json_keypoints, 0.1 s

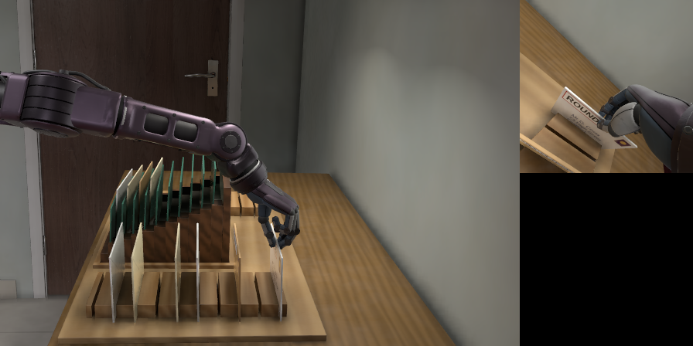R 709 -229 123, 0 -1 -100, 100 0 0, 0, tips 13 34 104, 20 45 105, 5 46 105, -8 34 55, -18 33 49. Base. Camera 574 -1237 521, 10 96 -26, 100 -9 4
{"arm": {"points": [709.5, -228.3, 243.1, 699.3, -228.9, 123.1, 719.3, -228.8, 123.1], "thumb": [12.6, 33.8, 104.0], "index": [20.1, 45.5, 105.1], "middle": [5.0, 45.6, 104.9], "ring": [-8.4, 33.8, 54.5], "little": [-17.7, 32.6, 49.2]}, "base": [0.0, 0.0, 0.000]}

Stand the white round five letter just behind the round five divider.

{"arm": {"points": [709.0, -228.0, 256.1, 698.8, -228.7, 136.1, 718.8, -228.6, 136.1], "thumb": [14.5, 45.5, 99.4], "index": [18.6, 40.3, 102.9], "middle": [4.7, 41.2, 102.8], "ring": [-8.4, 33.8, 52.5], "little": [-17.2, 32.6, 48.1]}, "base": [0.0, 0.1, 0.000]}
